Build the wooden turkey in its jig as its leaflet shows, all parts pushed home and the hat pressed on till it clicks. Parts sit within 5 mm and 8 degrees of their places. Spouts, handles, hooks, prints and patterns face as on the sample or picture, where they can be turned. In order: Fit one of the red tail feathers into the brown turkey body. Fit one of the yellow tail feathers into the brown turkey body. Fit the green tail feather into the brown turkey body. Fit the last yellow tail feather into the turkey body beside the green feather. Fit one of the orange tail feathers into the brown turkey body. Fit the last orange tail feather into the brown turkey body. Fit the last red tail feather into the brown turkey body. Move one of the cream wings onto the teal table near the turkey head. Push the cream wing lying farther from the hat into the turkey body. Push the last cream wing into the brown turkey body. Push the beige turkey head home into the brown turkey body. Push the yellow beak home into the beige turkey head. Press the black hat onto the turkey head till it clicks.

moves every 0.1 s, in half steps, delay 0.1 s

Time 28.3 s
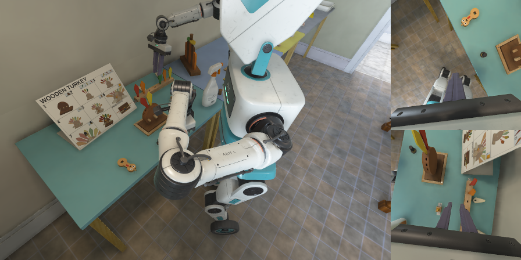C549 R459662493485597482423500563025e541579518 L499662370500600500449500586000e500590295

R499550605526500486500
R500552579521502489500
R501556552515502491500
R500556525509500496500
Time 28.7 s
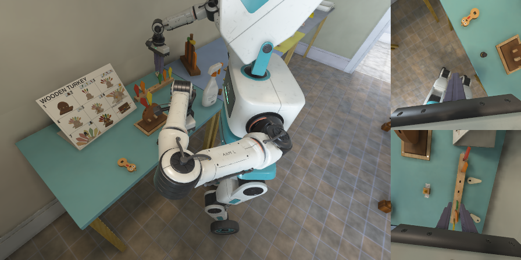C549 R459673515495600498423497564025e533580516 L499662370500600500449500586000e500590295

R498550508
R500536500
R500520500
R500510500
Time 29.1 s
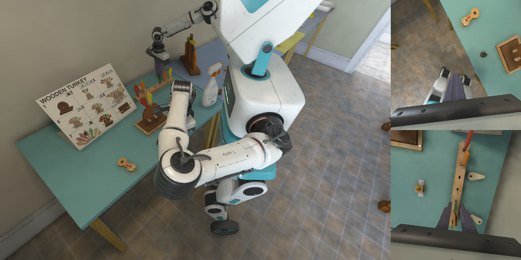C549 R459684518497600502423496563025e528583514 L499662370500600500449500586000e500590295

hold
hold
hold
R500500500500500500475
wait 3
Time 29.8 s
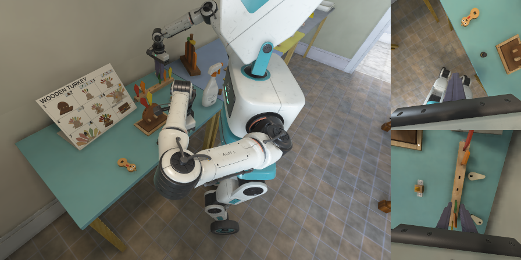C549 R459685519497600502423496563025e528584514 L499663370500600500449500586000e500590295

hold
hold
R500494500
R500484500
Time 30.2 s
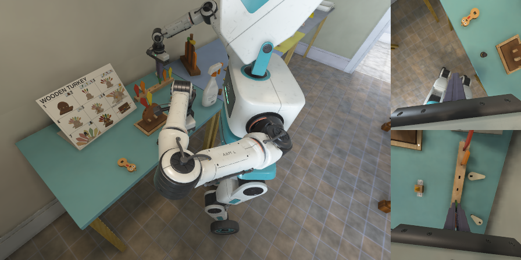C549 R459685519497600502423496563004e528584514 L499663370500600500449500586000e500590295

R500468492498500501500
R501454480496500501500
R503448455493500504500
R507450425488500507500
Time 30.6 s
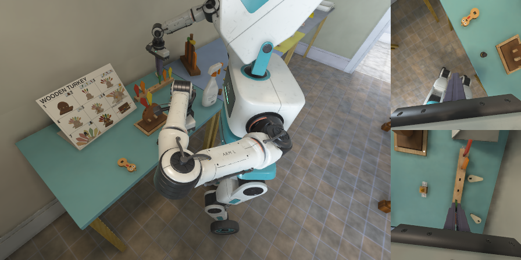C549 R459677515496600500423496563004e530581515 L499663370500600500449500586000e500590295

R509454401485500509500
R509456387483500508500
R511456379483500508500e520484501
R512454377485500509500e515482498
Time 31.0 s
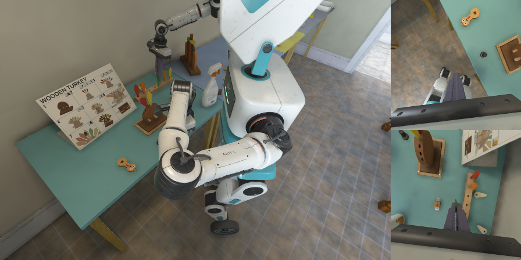C549 R461667493489599490423498564004e537576516 L499663370500600500449500586000e500590295

R512456377485498509500
R512456377485498509500
R513460381486500507500
R511466389488500507500
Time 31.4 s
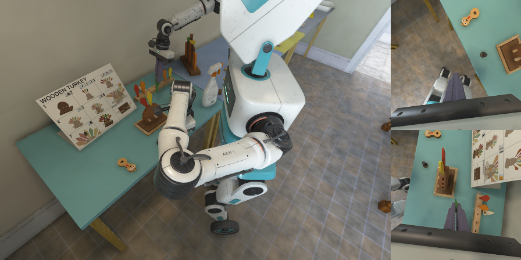C549 R464657466483597480423499564004e539570514 L499663370500600500449500586000e500590295

R506476406490500508500
R504490431492500506500
R501502457493500502500
R497508481
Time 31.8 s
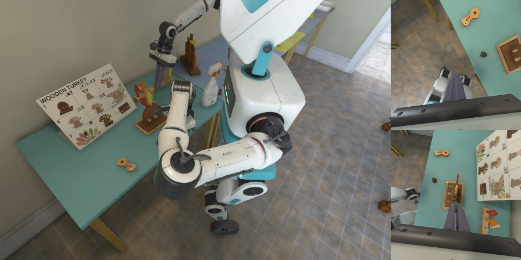C549 R466653447478594475423499564004e537564508 L499663370500600500449500586000e500590295

R497508495
hold
hold
hold
R498502499
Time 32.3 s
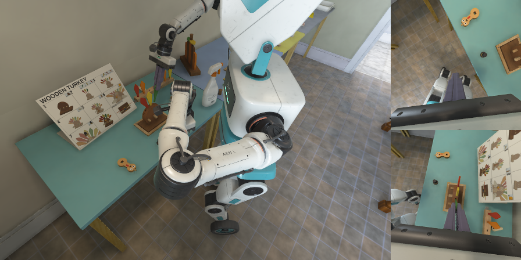C549 R465654446478594473423500564004e535564507 L499663370500600500449500586000e500590295

R498506499499500502500
R499508498498502501500
R497512497498502501500
R497516495
